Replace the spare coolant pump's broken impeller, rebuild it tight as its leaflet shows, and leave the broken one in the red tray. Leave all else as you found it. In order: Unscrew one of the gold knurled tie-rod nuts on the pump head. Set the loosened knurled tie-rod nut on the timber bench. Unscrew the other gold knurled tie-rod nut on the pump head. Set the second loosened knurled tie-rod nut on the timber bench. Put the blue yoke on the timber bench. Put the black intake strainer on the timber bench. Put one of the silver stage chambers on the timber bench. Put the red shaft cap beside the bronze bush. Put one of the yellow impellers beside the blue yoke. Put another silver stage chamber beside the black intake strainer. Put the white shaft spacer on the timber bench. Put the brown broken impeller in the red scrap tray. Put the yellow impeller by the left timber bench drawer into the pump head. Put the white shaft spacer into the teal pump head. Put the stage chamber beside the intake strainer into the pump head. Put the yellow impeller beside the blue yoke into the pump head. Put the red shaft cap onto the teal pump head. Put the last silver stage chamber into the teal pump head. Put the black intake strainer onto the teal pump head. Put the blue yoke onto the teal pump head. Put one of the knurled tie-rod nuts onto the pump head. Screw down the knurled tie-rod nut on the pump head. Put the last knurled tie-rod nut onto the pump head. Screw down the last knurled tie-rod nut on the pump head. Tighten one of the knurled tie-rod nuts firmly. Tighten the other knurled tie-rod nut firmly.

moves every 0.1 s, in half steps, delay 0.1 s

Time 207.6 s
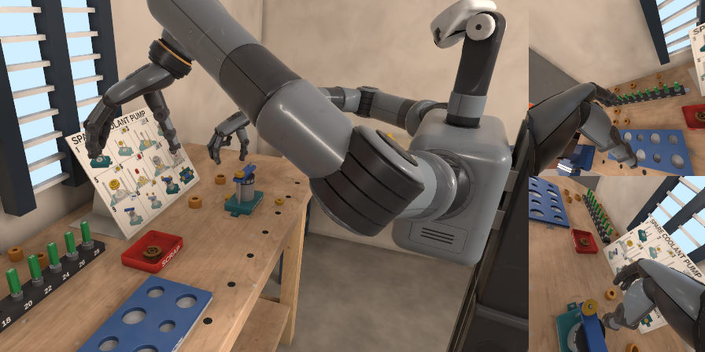C524 R479604516500600500407500463058t517509624i527584625m506584624r487540567e585567557 L451553398501600500598499520096t517513622i529394623m506393625r482393621e528539340

R603504524499478497500t500504500i500496500m500495500r500500501
R600512522499478497500t500503500i500495500m500496500r500500501
R594528519499478497500t500505500i500498500m500498500r500500499
R586548517499478497500t501513498i500494499m500495499r500500497
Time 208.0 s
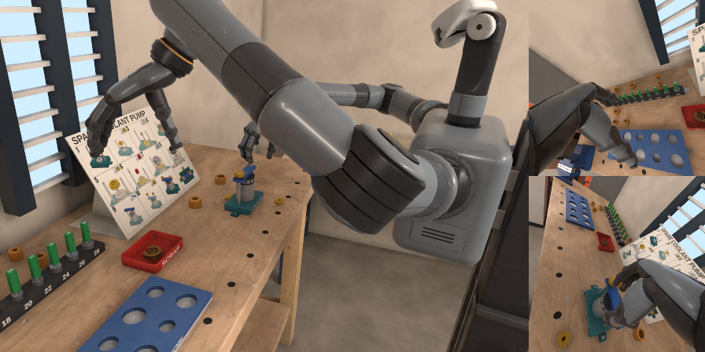C524 R503605522499600500415499447050t517513624i527581625m506580624r487540567e605565564 L452553398501600500598499520096t517513622i529394623m506393625r482393621e528539340

R571570515499478497500t500501500i500499500m500499500r500500499e562498504
R554586513499478497500t500497500r500500501e540506501
R534596509500478500500
R519596503500480500500
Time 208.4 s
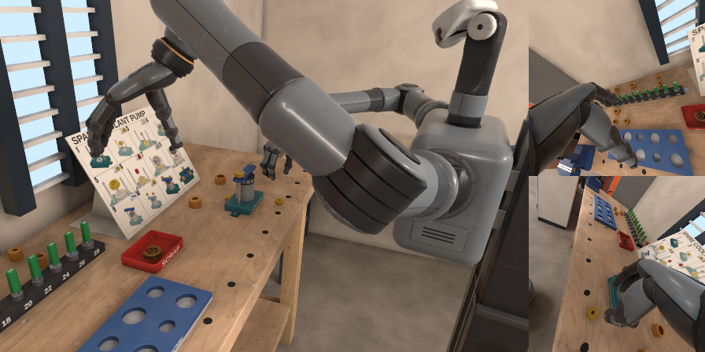C524 R517620525500600500425500433046t517516623i526579625m506578624r487540566e619565565 L452553398501600500598499520096t517513622i529394623m506393625r482393621e528539340

R509580500499486497500
R504558500500490500500
R502530501
hold
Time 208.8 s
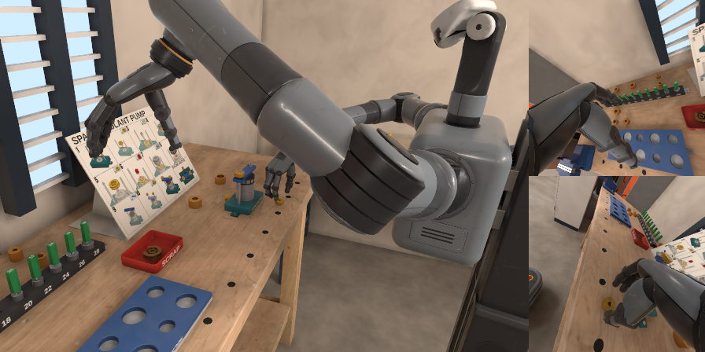C524 R519636525500600500433500426047t517515623i526579625m506579624r487540567e619572565 L452553398501600500598499520096t517513622i529394623m506393625r482393621e528539340

hold
hold
R500500500
hold
R501512503t500505500i499494500m500495500
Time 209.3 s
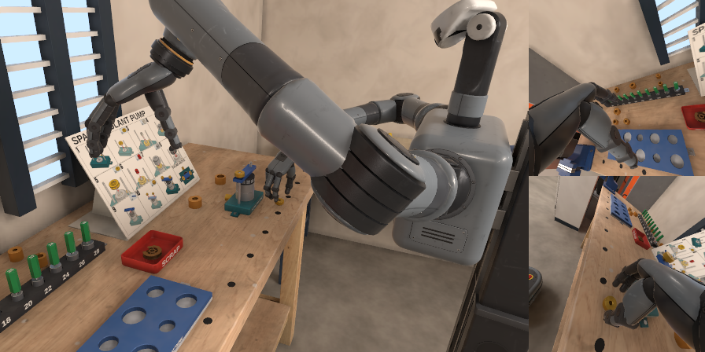C524 R519636525500600500433500426047t517515623i526579625m506579624r487540567e619573565 L452553398501600500598499520096t517513622i529394623m506393625r482393621e528539340

R500534504t500511500i499489500m500489500
R499538506t500512500i499488500m500488500
Rt500510500i499488500m500488500
Rt500508500i499494500m500495500
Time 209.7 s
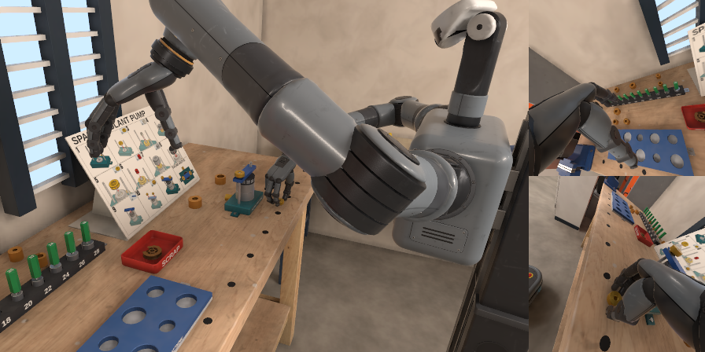C524 R519642526500600500432500426026t517525623i525568625m506568625r487540567e618575564 L452553398501600500598499520096t517513622i529394623m506393625r482393621e528539340

Rt500500499i500498499m500500499
Rt501508497i500495498m500497498r500500498
Rt502516495i499492497m500493497r500500497
R500490500t502518495i499491497m500492497r500500497
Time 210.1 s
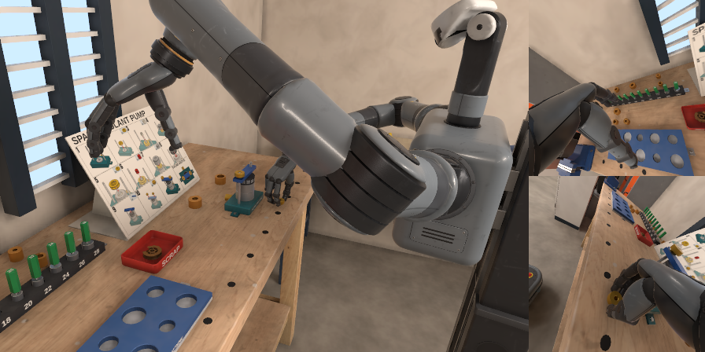C524 R519642526500600500432500426022t517526623i525566625m506565624r487540565e618575564 L452553398501600500598499520096t517513622i529394623m506393625r482393621e528539340

R500470500500498500500t502518495i499490497m500492497r500500497
R500442500500494500500r500500497
R498418499500490500500r500500497
R496402500500488500500r500500497e488462501
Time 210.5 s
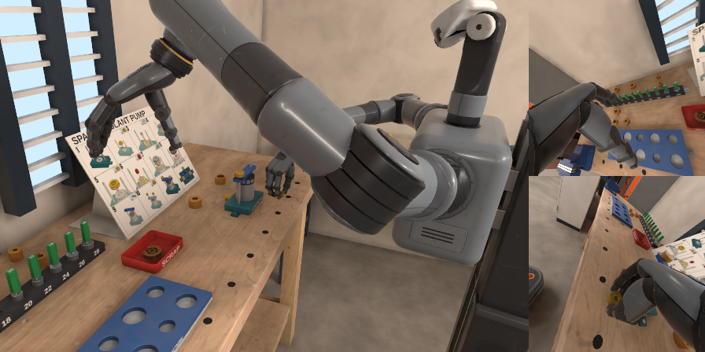C524 R519636526500600500434500425021t517527623i525565624m506565624r487540562e619573565 L452553398501600500598499520096t517513622i529394623m506393625r482393621e528539340

R490398502499486497500
R482396504499484497500r500501497
R473400508500486500500
R457414513500486500500
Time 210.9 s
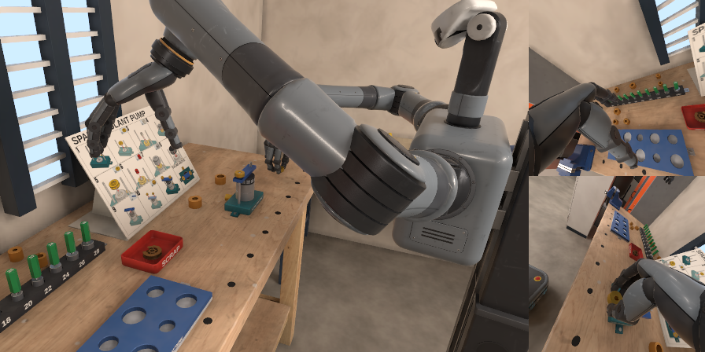C524 R517614527500600500442500419021t517527623i525565624m506565624r487540559e615566565 L452553398501600500598499520096t517513622i529394623m506393625r482393621e528539340

R435434520500486500500r500501499
R419466525500486500500e406504481
R411500527500486500500e401508472
R427526522500488500500
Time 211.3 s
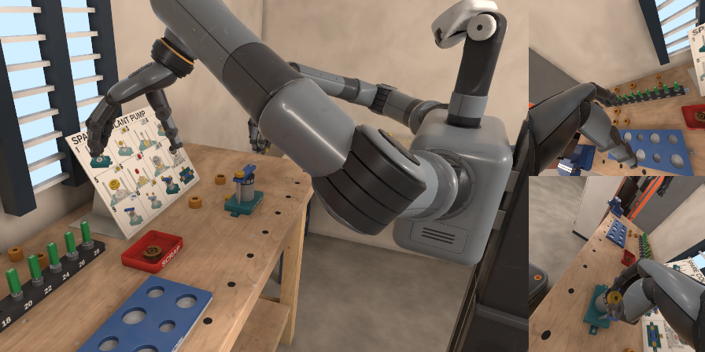C524 R504600531500600500451500413021t517527623i525565624m506565624r487542557e600566562 L452553398500600500598500520096t517513622i529394623m506393625r482393621e528539340

R459542512502492501500
R488538505502496501500
hold
R502502501
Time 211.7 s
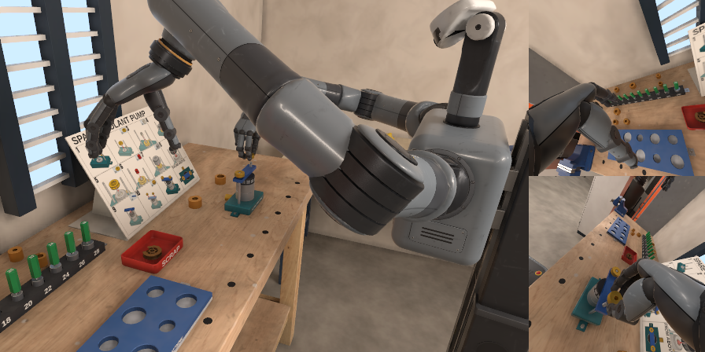C524 R494607534501600500457500410021t517527623i525565624m506565624r487542557e588569558 L452553398501600500598499520096t517513622i529394623m506393625r482393621e528539340

hold
hold
hold
R504506502
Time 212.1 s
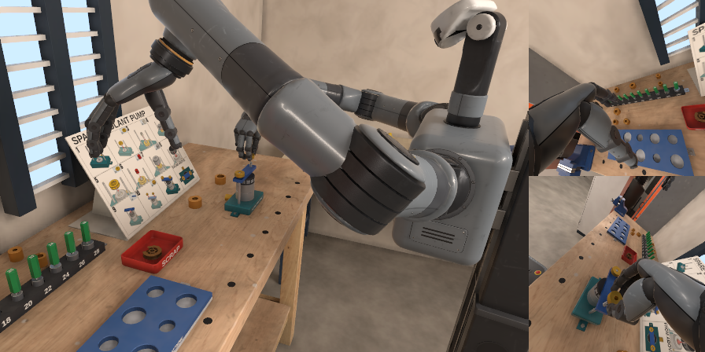C524 R493608534500600500457500410021t517527623i525565624m506565624r487542557e588570558 L452553398501600500598499520096t517513622i529394623m506393625r482393621e528539340

R507510504
R505514503
R502514501
R500516500
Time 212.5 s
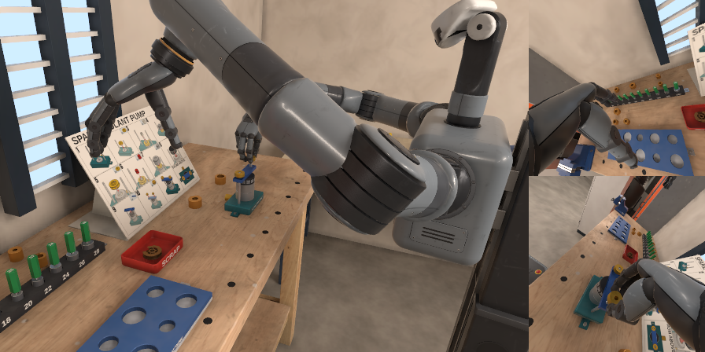C524 R494610535500600500457500410021t517527623i525565624m506565624r487542557e589571559 L452553398501600500598499520096t517513622i529394623m506393625r482393621e528539340

R500516500500508500500
R500512500500546500500
R500504500500586500500e568480525
R501502498500600500500
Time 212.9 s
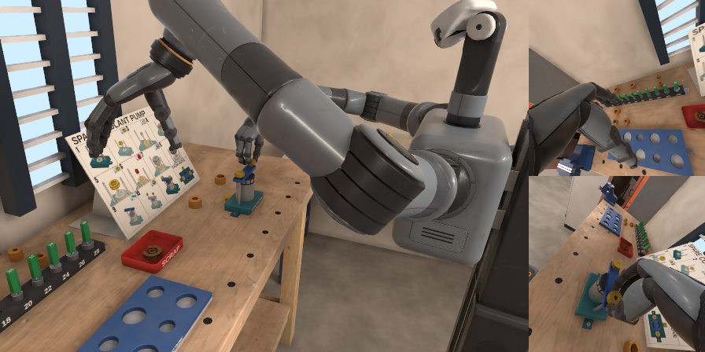C524 R494613535501600500444501417021t518527623i525565624m506564624r487542557e593571560 L452553398501600500598499520096t517513622i529394623m506393625r482393621e528539340

R501502498499596502500
R499502497499566502500
R499500497499528502500
hold
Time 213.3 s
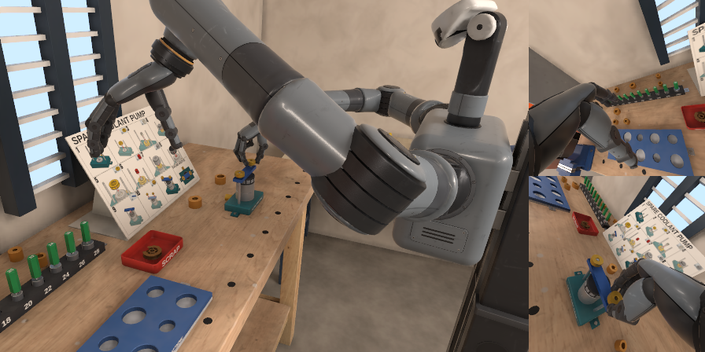C524 R495613534500600500405500469021t516527623i525565624m506565624r487542557e604567563 L452553398501600500598499520096t517513622i529394623m506393625r482393621e528539340

hold
R498502499t502516496i499491498m500493498r500501500
R496502500t501507498i500496499m500497499
R493502501t500500499i500501500m500501500r500499500
R490502502t500499500r500499500
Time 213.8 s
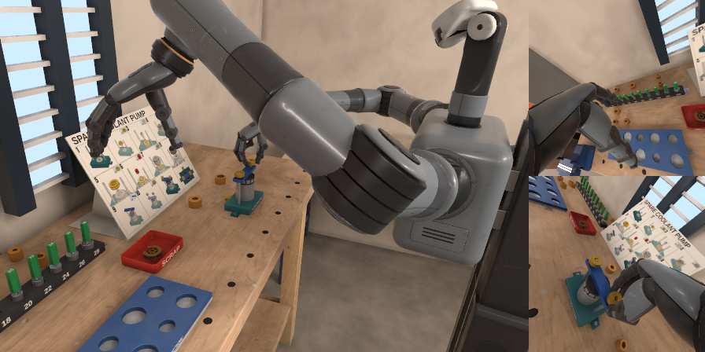C524 R494613534500600500405500470022t516526623i525565624m506564624r486543557e604567564 L452553398501600500598499520096t517513622i529394623m506393625r482393621e528539340

R488502505i500503500m500503500
R486502506t500501500i500503500m500503500
R484502505t500500499i500504500m500504500
R484502505t500495499i501510500m500510500r500499504
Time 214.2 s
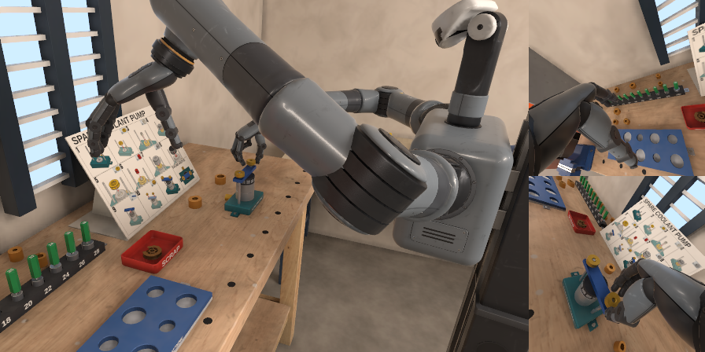C524 R493613535500600500405500470030t517520624i525567624m506567624r487542557e603567563 L452553398501600500598499520096t517513622i529394623m506393625r482393621e528539340

R481502506t500490500i501515501m500515501r500498506
R481502506t500484500i502518500m500518501r500499507
R481502506t500480499i502518500m500518501r500500506
R484502505t500483499i501515500m500515500
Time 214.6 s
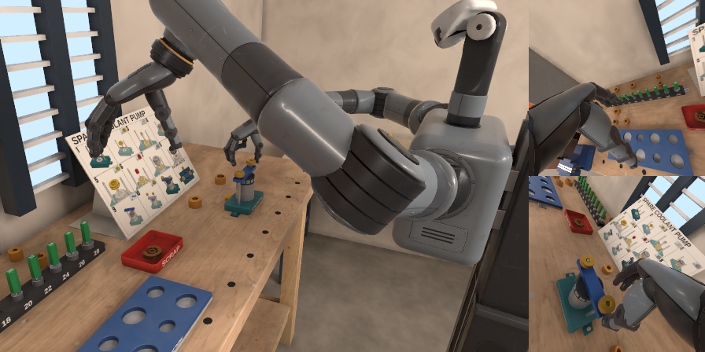C524 R489613536500600500405500470064t517504623i527586625m506585625r487540563e600568562 L452553398501600500598499520096t517513622i529394623m506393625r482393621e528539340

R492500502t500494500
Rt500501501r500500501
hold
hold
R500500484t500501500
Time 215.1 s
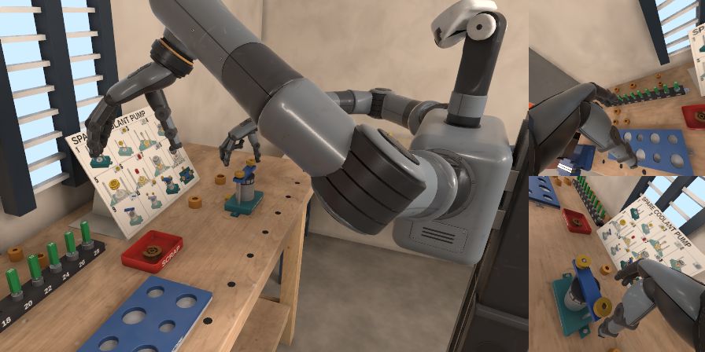C524 R487613536500600500405500470086t517494623i528598625m506597625r487540566e598569562 L452553398501600500598499520096t517513622i529394623m506393625r482393621e528539340

R498500465
R494500456
R487500457
R475500466t502505501
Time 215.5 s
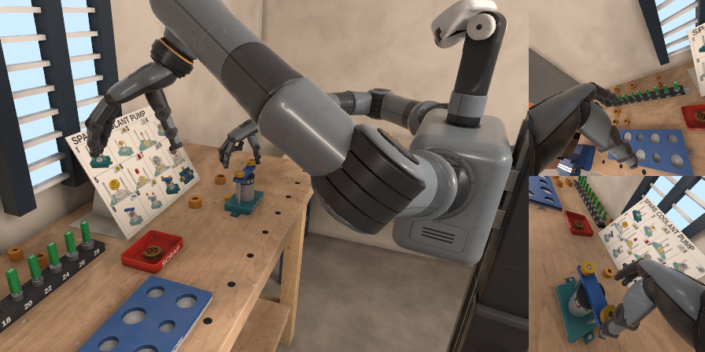C524 R487614532500600500405500470087t515493623i528598625m506597625r487540567e596569561 L452553398501600500598499520096t517513622i529394623m506393625r482393621e528539340

R462500482t502508502
R458500502t500510502 L496502498
R463500523t497511502 L496502500
R483500541t494508501e490494497
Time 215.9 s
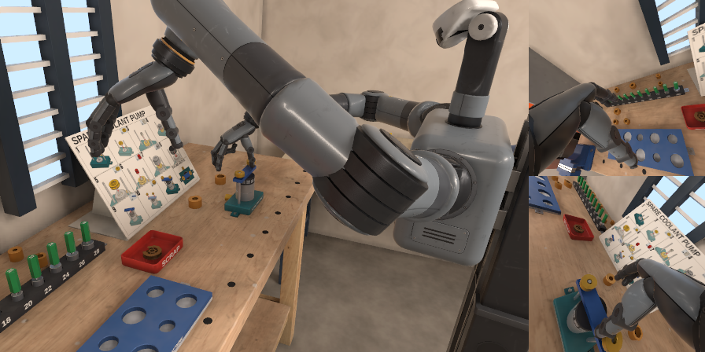C524 R481613526500600500405500470088t522493623i528598625m506597625r487540567e590571559 L452553397501600500598499520096t517513622i529394623m506393625r482393621e528539340

R503502549t492504501e511488506
R524500536500500500500t494499500e526490511
R540500519t496495499e535494514 L504498505
R542500498t499491499e532498513
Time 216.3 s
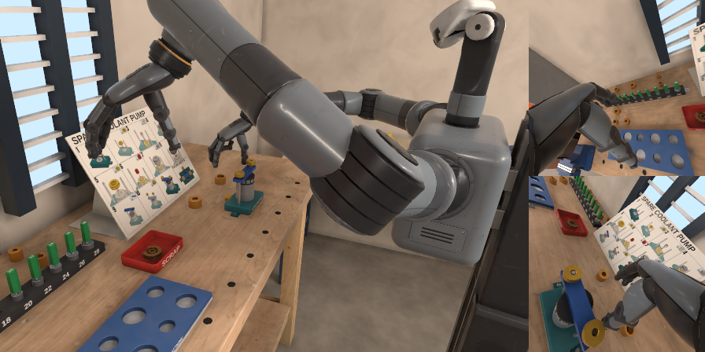C524 R479614534500600500405500470074t515506625i528598625m506597625r487540567e591569559 L451553398501600500598499520096t517513622i529394623m506393625r482393621e528539340

R536500476t502488498
R517500459t506489499 L503498495
R498498453t509495499
R478498461t509500501
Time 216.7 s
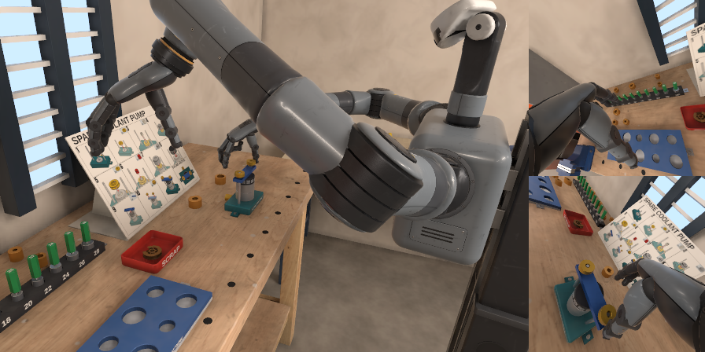C524 R486614532500600500405500470088t510493622i528598625m506597625r487540567e596569561 L452553399501600500598499520096t517513622i529394623m506393625r482393621e528539340

R460500477t507505501 L497502494
R457500500t503508502
R465500522t499510502
R484500539t496508502 L500500504
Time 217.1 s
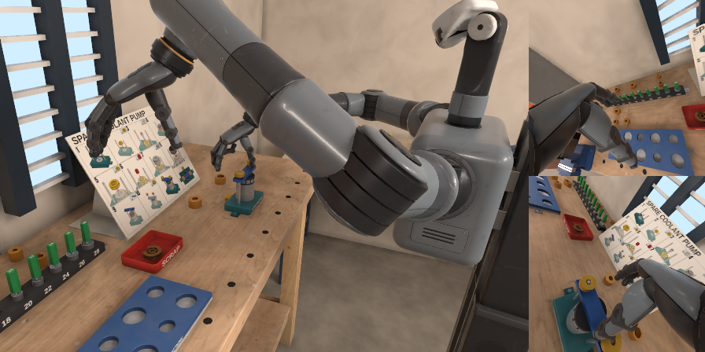C524 R480614526501600500405501470091t523490622i528598625m506597625r487540567e589570559 L452553397501600500598499520096t517513622i529394623m506393625r482393621e529539340

R503502549t494507501 L501500507
R524506540t492501500
R539506528t491495499 L502498508
R546506504t492487498
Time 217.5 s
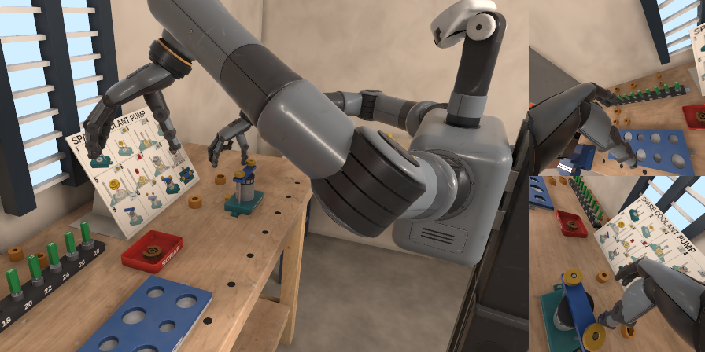C524 R479613533500600500404500471071t522509625i528598625m506597625r487540567e590570559 L451553397501600500598499520096t517513622i529394623m506393625r482393621e529539340

R543506482t496480498 L505496503
R526504464t502478497
R503500452t507484498 L506498494
R477498458t509493499e475496491 L501500489
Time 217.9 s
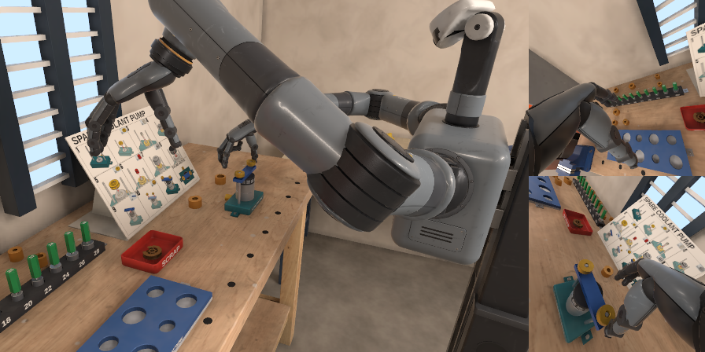C524 R486614533500600500405500470087t508494622i528598625m506597625r487540567e596570561 L452553400501600500598499519096t517513622i529394623m506393625r482393621e528539341

R461500475t507499501e462496486 L496502491
R457502500t505504502 L495502497
R464502524t501509503
R485500542t497513503
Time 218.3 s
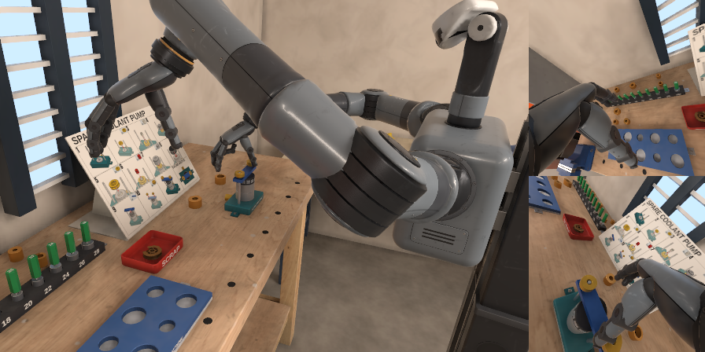C524 R480614526501600500404501470096t522482620i528598625m506597625r487540567e589570559 L452553397501600500598499520096t517513622i529394623m506393625r482393621e528539340

R505502550t491512502 L499500506
R522506548t486509501
R536510542t484500499 L500500513
R546510534t488489498 L502498513
